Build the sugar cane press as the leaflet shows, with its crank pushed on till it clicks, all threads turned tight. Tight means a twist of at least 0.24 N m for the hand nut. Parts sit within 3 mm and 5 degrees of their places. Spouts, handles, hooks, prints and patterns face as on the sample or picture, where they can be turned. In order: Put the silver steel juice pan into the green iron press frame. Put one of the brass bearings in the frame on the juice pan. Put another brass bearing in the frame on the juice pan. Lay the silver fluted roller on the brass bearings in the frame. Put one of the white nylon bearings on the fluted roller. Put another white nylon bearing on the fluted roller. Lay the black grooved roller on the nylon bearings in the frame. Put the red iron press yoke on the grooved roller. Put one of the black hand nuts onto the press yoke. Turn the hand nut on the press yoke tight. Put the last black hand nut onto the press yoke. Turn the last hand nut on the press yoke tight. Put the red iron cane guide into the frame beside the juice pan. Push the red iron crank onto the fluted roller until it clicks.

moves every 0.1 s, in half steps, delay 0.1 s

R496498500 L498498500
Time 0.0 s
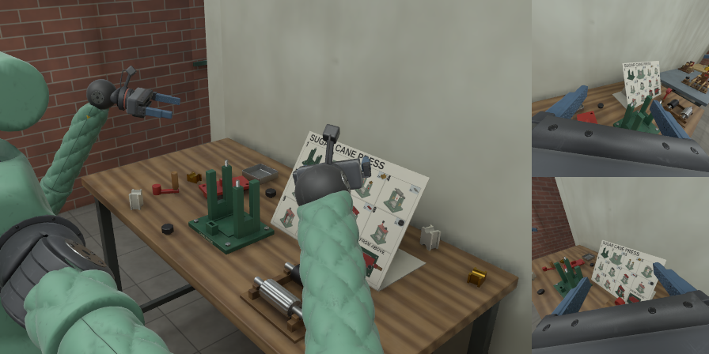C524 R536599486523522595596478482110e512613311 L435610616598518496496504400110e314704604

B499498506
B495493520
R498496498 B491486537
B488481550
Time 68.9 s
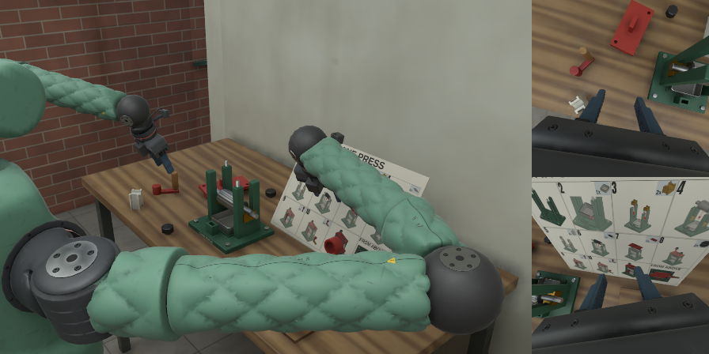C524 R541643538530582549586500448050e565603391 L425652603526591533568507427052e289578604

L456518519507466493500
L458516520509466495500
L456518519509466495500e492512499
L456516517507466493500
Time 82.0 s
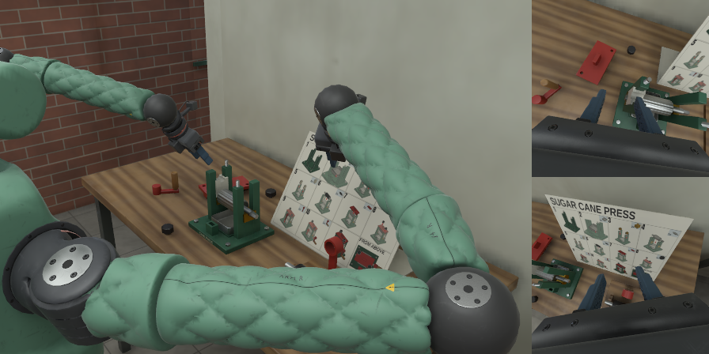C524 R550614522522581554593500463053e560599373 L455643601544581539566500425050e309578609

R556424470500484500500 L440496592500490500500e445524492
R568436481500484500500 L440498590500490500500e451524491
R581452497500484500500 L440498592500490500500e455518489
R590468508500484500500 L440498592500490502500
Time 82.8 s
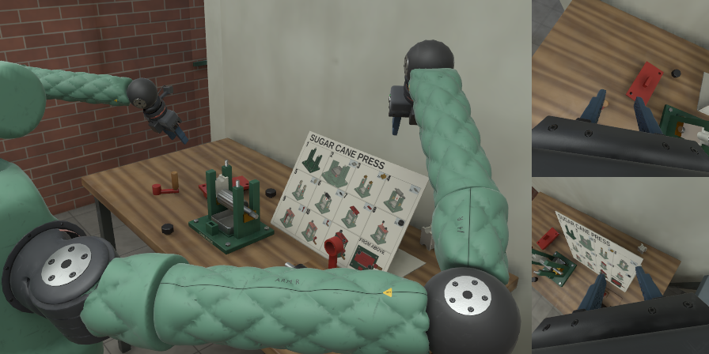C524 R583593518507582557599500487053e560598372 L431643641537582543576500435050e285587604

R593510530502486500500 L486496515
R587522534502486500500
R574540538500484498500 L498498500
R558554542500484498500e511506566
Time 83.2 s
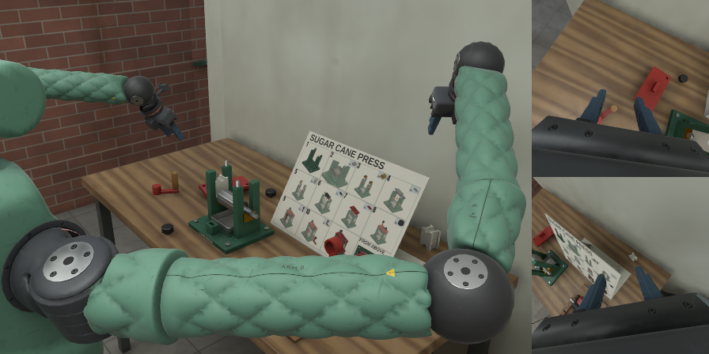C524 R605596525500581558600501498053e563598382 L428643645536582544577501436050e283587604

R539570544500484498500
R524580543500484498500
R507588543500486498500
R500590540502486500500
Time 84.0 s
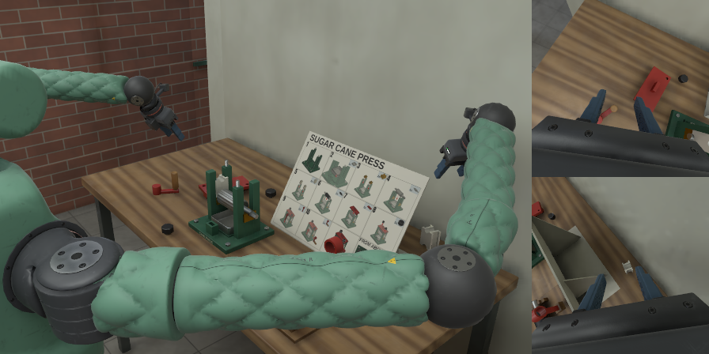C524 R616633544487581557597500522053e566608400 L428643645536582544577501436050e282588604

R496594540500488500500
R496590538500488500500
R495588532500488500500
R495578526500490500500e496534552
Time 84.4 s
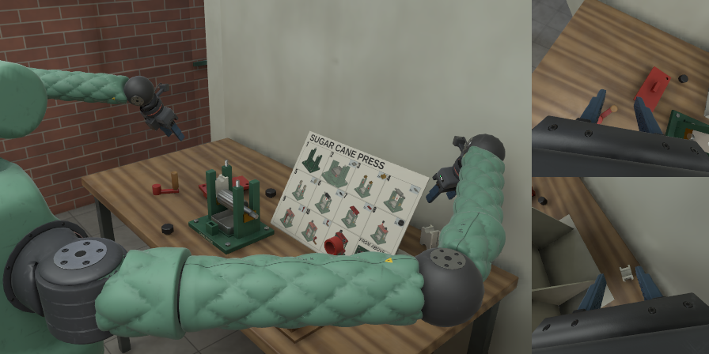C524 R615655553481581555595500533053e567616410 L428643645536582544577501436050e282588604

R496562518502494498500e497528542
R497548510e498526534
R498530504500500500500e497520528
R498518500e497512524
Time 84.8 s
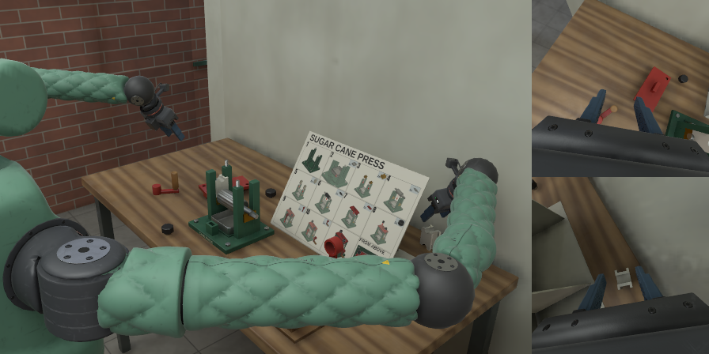C524 R615670557478581555593500537053e567622415 L428643645536582544577501436050e282587604

Re498510522
hold
hold
hold
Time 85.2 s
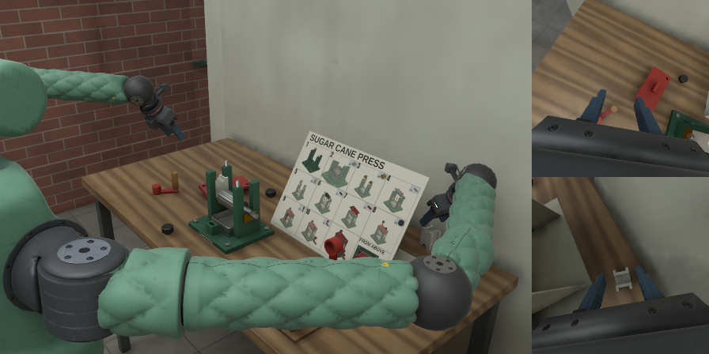C524 R615673557478581555593500537053e567623415 L428643645536582545577501436050e282587604

hold
hold
R498496498 L498498498
hold
hold
L498496498
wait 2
R498502498 L498498500
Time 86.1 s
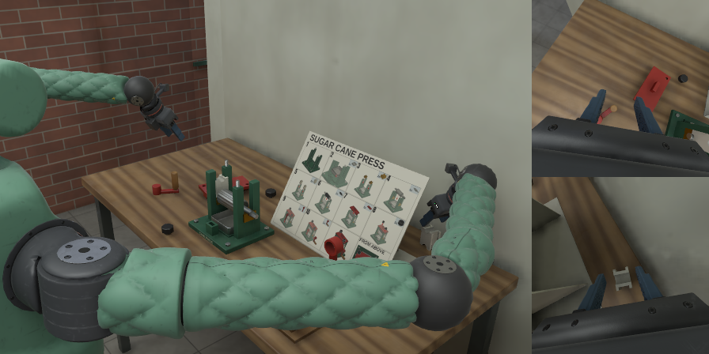C524 R615673557478581554593500537053e567623415 L428643645536582544577501436050e282587604

R498510498
R498520500500498498500
R496528500
R496528500
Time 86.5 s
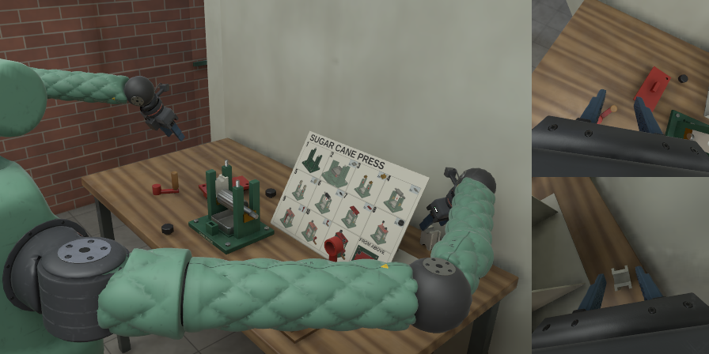C524 R615677557478581554592500538053e566624415 L428643645536582544577501436050e283587604

R498524500
R498516500
R496508498
R496502498
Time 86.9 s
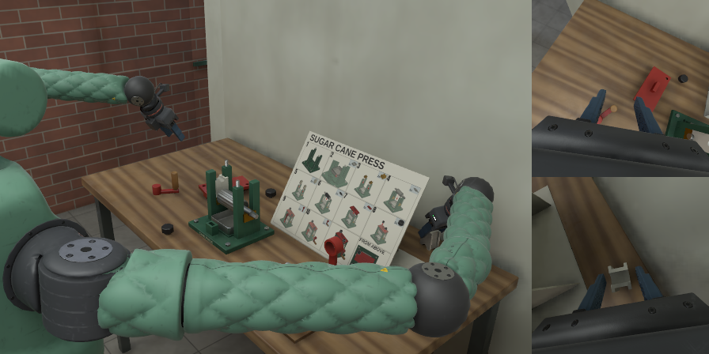C524 R615682557478581554592500538053e566627416 L428643645536582544577501436050e283587604

hold
R498496500500500500460
R498496500500500500460
R498496500500500500460
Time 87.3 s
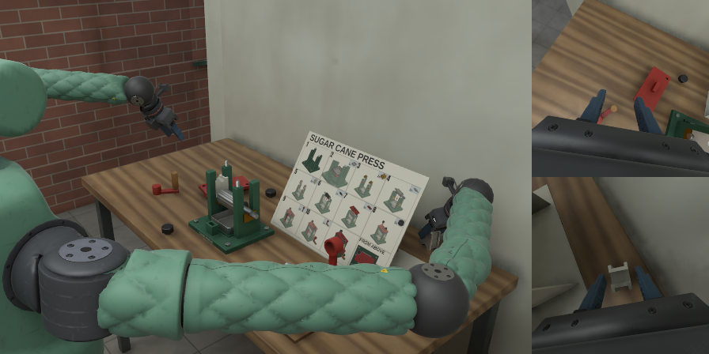C524 R615682557478581554592500538040e566627416 L428643645536582544577501436050e283587604

R498496498500500500470
hold
R498490498
R498480500
R496470500
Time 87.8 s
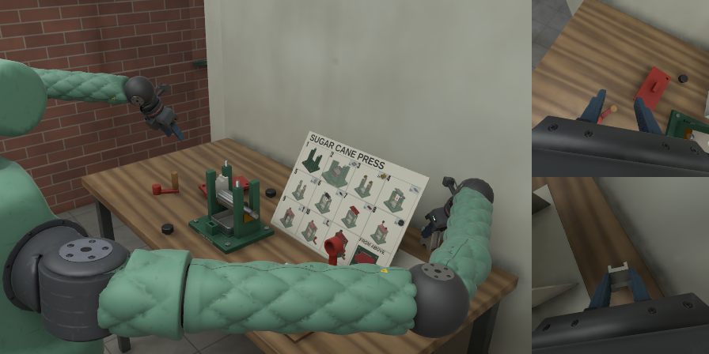C524 R615682557478581554592500538030e566627416 L428643645536582544577501436050e283587604

R496464500
R498468498
R498476498
R498486500
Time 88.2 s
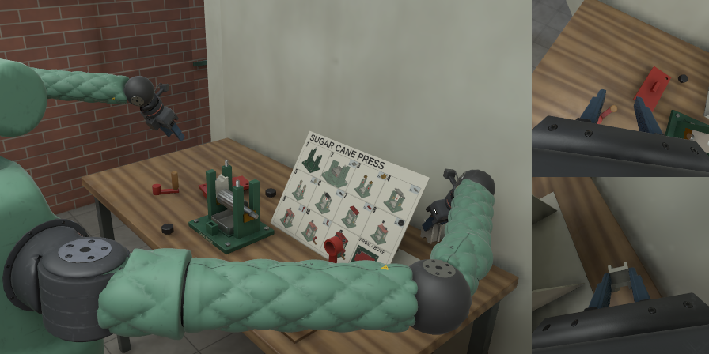C524 R615676557478581554592500538030e566625415 L428643645536582544577501436050e283587604

hold
hold
R498496498
R496492498
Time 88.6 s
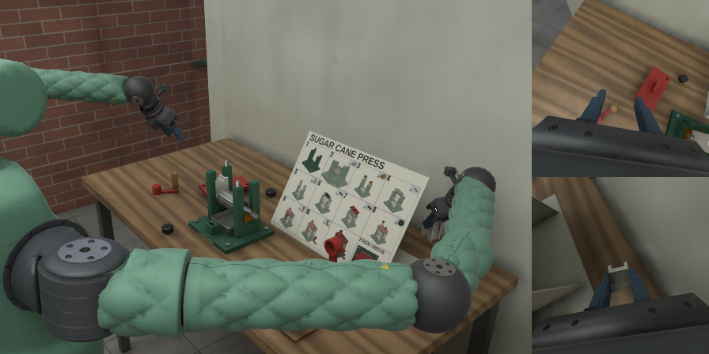C524 R615675557478581554592500538030e566624415 L428643645536582544577501436050e283587604

R492482499500496500500
R486468498500492500500e499492524
R478444500500484500500e499484528
R470422501500478500500e499478532
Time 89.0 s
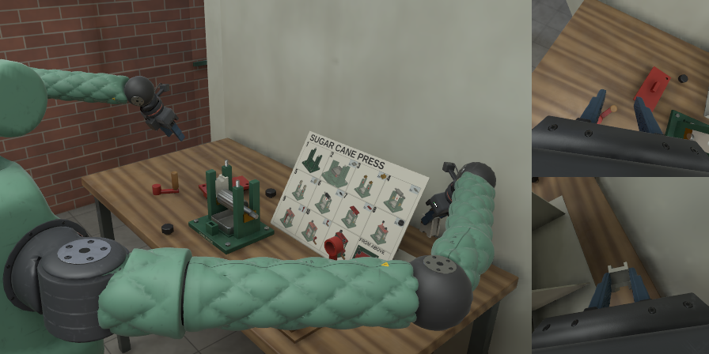C524 R613671557475581553591500542030e567623415 L428643645536582544577501436050e283587604

R462406502500474500500e498472536
R458396501500472500500
R456394499500470500500
R456396499500472500500
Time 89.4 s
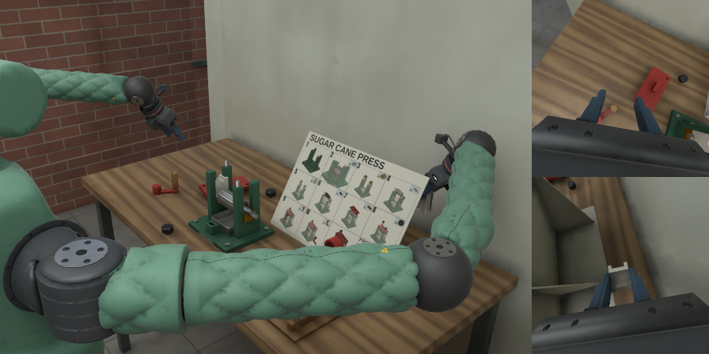C524 R605650558465581547580500560030e567616418 L428643645536582544577501436050e282587604

R458398499500472500500
R460398500500470500500
R458394501500470500500e490456557
R458396499500472500500
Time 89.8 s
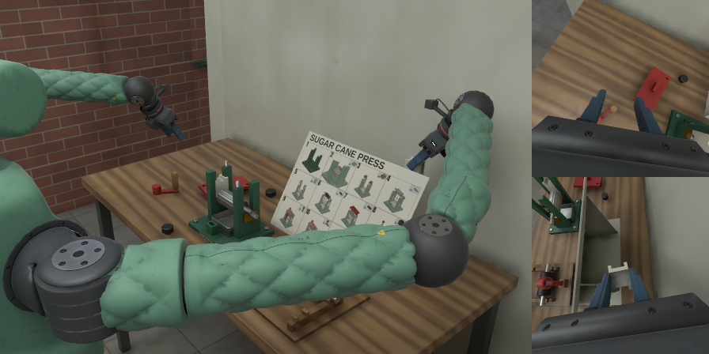C524 R597628558456581538565499576030e566609424 L428643645536582544577501436050e283587604

R456394497500470500500
R452402499500468500500
R446410500500468500500
R438422499500468500500
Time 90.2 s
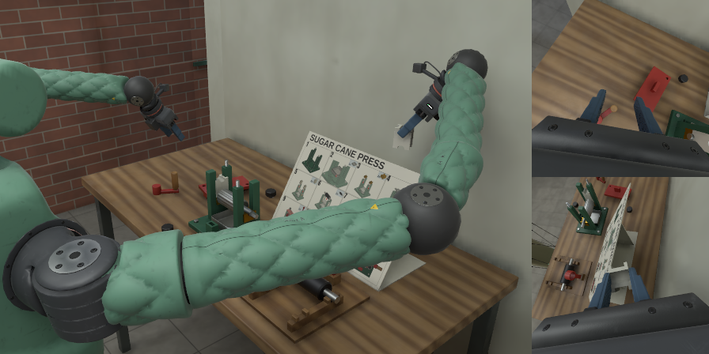C524 R587606558448581527545499589030e564599432 L428643645536582544577501436050e282587604

R426440500500466500500
R413464501498464502500e485486547
R403488504500464502500e489496543
R401508503500466500500e492510535
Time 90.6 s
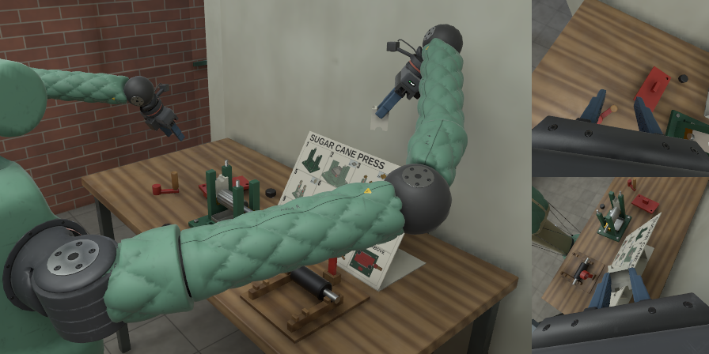C524 R570596559443581512520500598030e562593439 L428643645536582544577501436050e282587604

R399526503500468500500e494520534
R401532503500470502500e494522534
R403536504500470502500
R403540504500472500500
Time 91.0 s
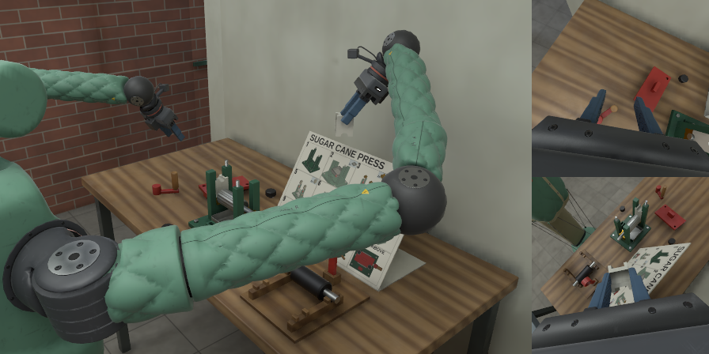C524 R548602561441581498496500600030e561596442 L428643645536582544577501436050e282587604

R401540503500472500500
R403536504500472500500
R403536504500470500500e487520549
R401538503500470502500e484518551
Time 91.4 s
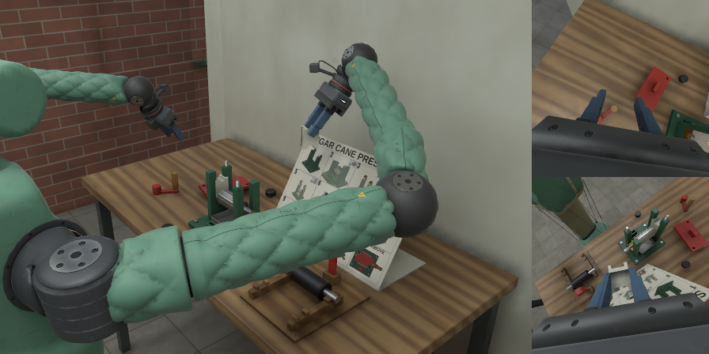C524 R526611563444581485474500597030e560601448 L428643645536582544577501436050e282587604

R405538504500472502500e482518554
R407540502500472500500e480516558
R407538502500472500500e478494552
R411538502500472500500e476494556
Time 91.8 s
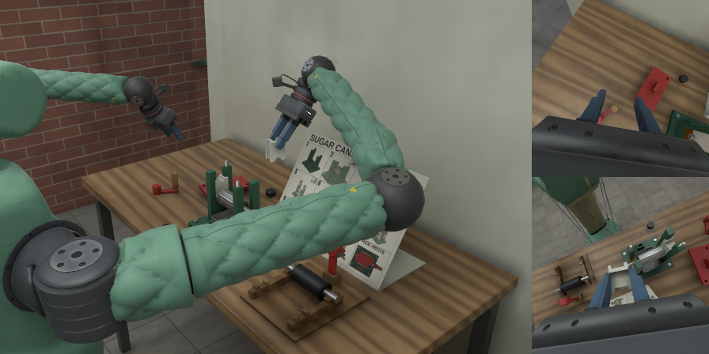C524 R504621565448581472453500588030e557603457 L428643646536582544577500436050e282588604

R423538502502476500500e478510552
R439542502500482502500e481522546
R464536500500488502500
R480530498
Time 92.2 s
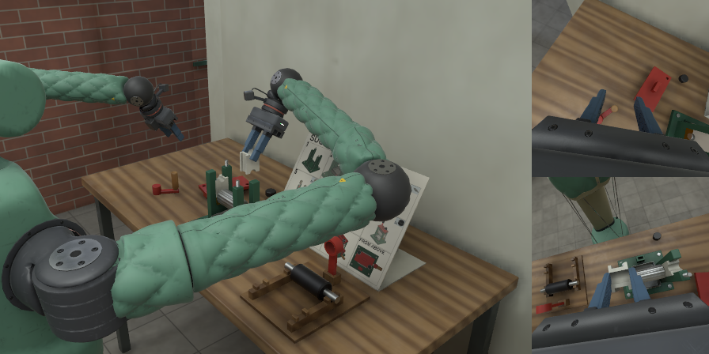C524 R489630566453581464439500579030e554603466 L428643645536582544577500436050e283587604

R490526497502498500500
R496522496
R500514498
R500508498
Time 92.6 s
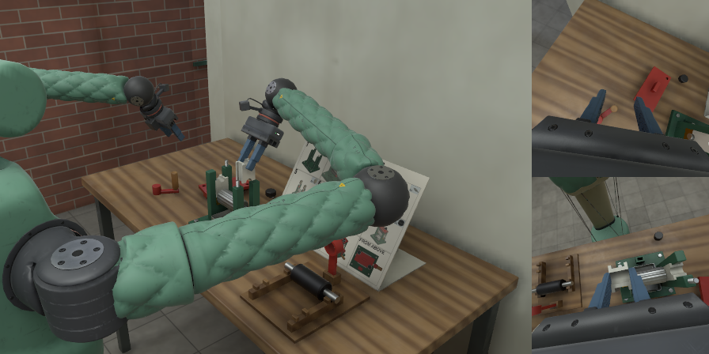C524 R487636566454581464437499578030e554607467 L428643645536582544577501436050e283587604

hold
hold
hold
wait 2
R502498496
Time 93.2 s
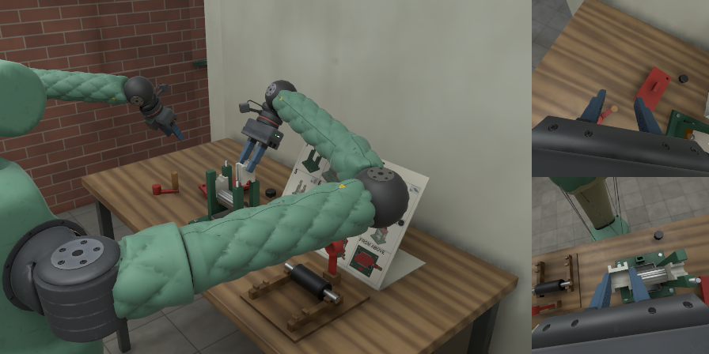C524 R487637566454581464438500578030e554607467 L428643645536582544577500436050e283587604

hold
R502498496
hold
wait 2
R500500496
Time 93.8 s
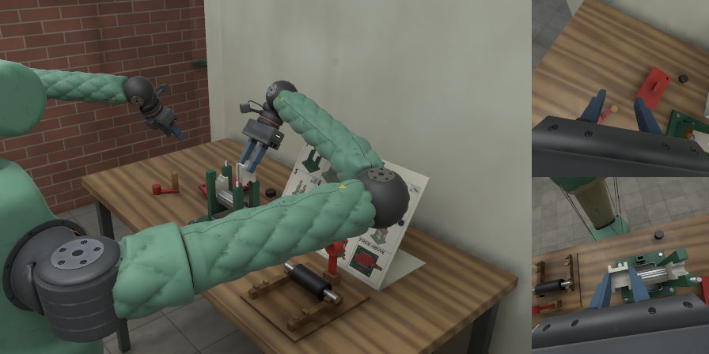C524 R487637566454581464438500578030e554608467 L428643645536582544577500436050e283587604

R500502496
R500504496
R500508498
R500510498
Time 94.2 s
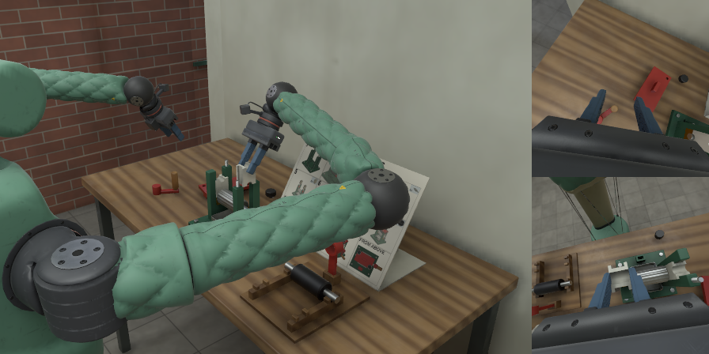C524 R487638566454581464438500578030e554608467 L428643645536582544577500436050e283587604

R500508496
R500506496
hold
hold
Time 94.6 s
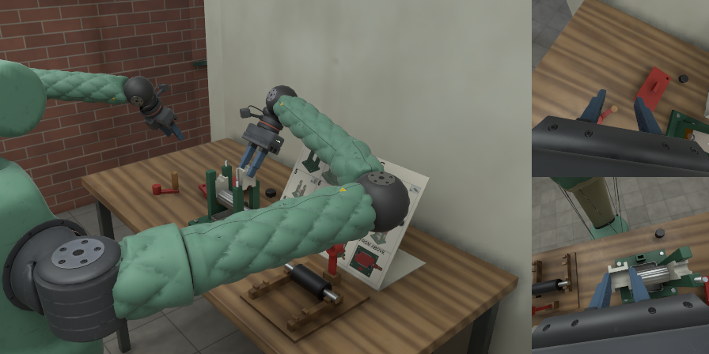C524 R487641566454581464438499578030e554609466 L428643645536582544577500436050e283587604

hold
R500504496
R500512496
R502524498498500500500
R502534498e495518513
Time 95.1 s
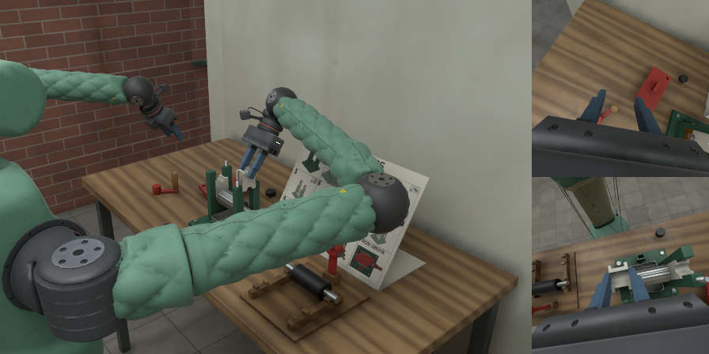C524 R487642566454581464438499578030e554610466 L428643645536582544577500436050e283587604

R500542496e495516512
R500544496e497524510 Le513502505
R502542496500500498500
R502534496
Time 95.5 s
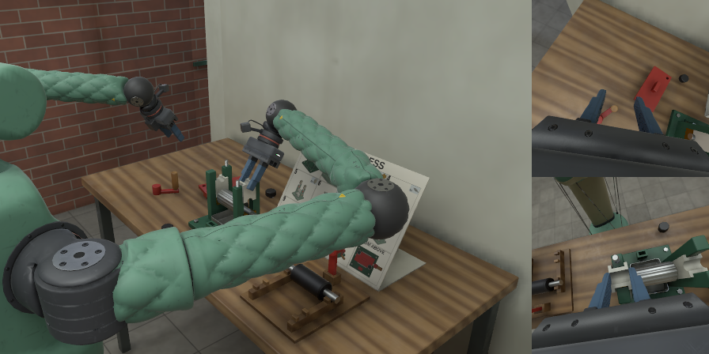C524 R487652566454581463437500578030e554614466 L428644645536582544577500436050e283588604

R500532496
R500522496
R502512496
R502506496
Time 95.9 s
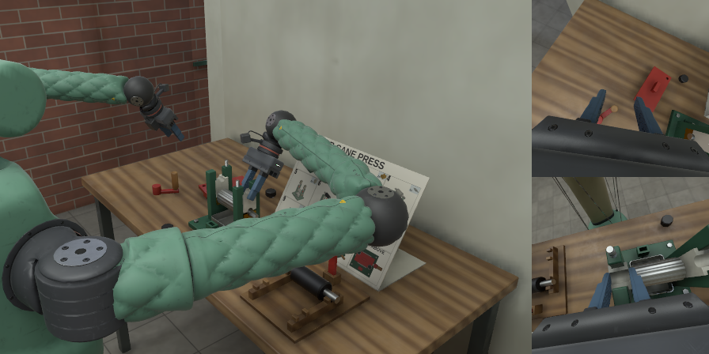C524 R487659566454581463437500578030e554618466 L428643645536582544577500436050e283587604

hold
hold
hold
R500498498500500500500
hold
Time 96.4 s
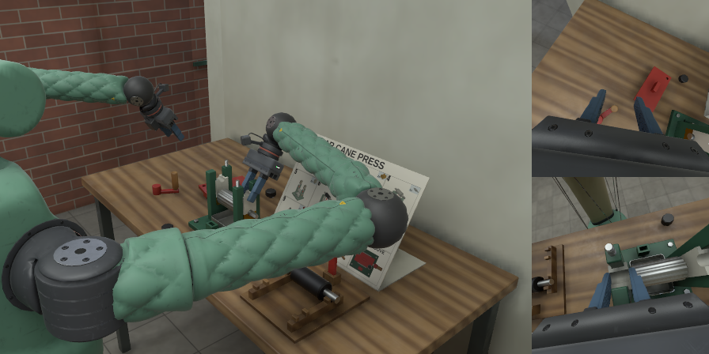C524 R487660566454581463437500578030e554618466 L428643645536582544577500436050e283587604

hold
hold
R500498496500500500512
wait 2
R500496498
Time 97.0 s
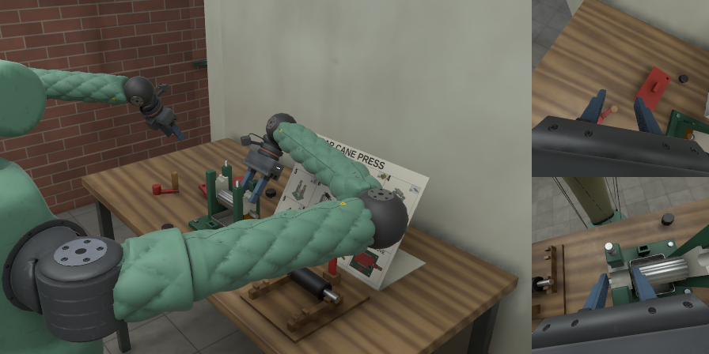C524 R487660566454581463437500578042e554618466 L428643645536582544577500436050e283587604

hold
hold
R504488500
R510476503
R517460510
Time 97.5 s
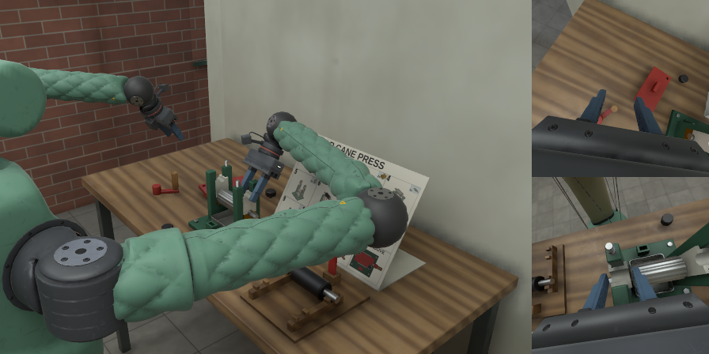C524 R488658566454581463437500578042e554618466 L428643645536582544577500436050e283587604

R521448512500502498508
R521440510502508496500
R520440504506516497514e503474492
R519450492509524495500e511472475
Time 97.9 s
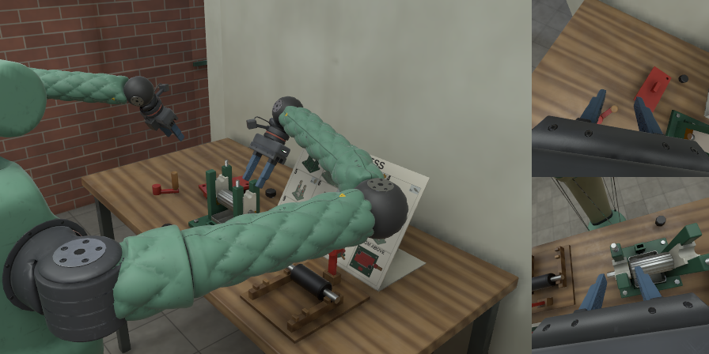C524 R492647569454582466441500581060e554613467 L428643646536582544577500436050e283587604

R516468478509530493500
R520488464511532491500
R523502456511534489500
R525510450509536489500
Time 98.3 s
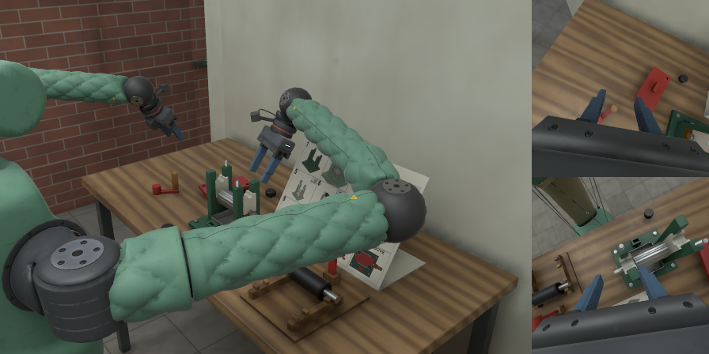C524 R496642564454587483460497592063e559608455 L428643645536582544577500436050e283587604

R528514449509536489500
R528516447509534487500
R528516447507534487500
R528514449507534489500e514498423
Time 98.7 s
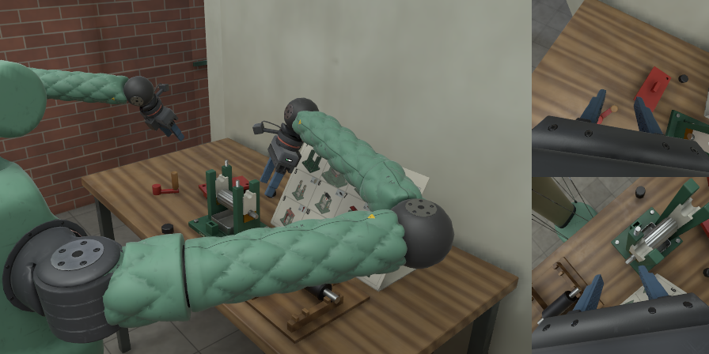C524 R502646553460592501486493599063e564608435 L428643645536582544577500436050e283587604

R528516447509534489500e510498423
R528516447509534489500e508504422
R528516447507534489500e506508428
R530514447505534487500e503502432
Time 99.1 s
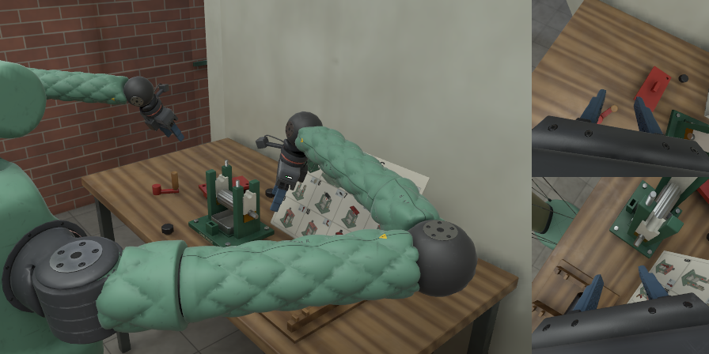C524 R508650542471594516511487598063e566608416 L428643645536582544577500436050e283587604

R530516445503534486500e501502438
R528514445502532486500e498500447
R530514445500532486500
R530516445498534486500
